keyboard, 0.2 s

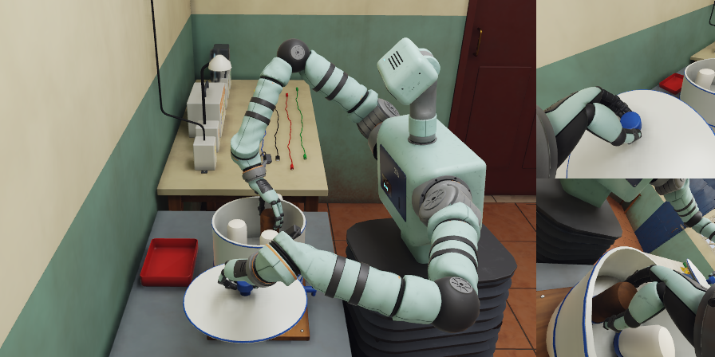R 8 824 1310, 0 100 0, 59 1 -81, 62, tips 13 2 105, 18 77 105, 3 77 105. L -44 714 895, 10 86 49, 98 0 -20, 27, tips 13 -18 104, 17 -57 105, 3 -58 105. Base. Camera 1081, 0 47 88, 100 0 0

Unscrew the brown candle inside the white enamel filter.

R> w1 e23 x1 L> x15
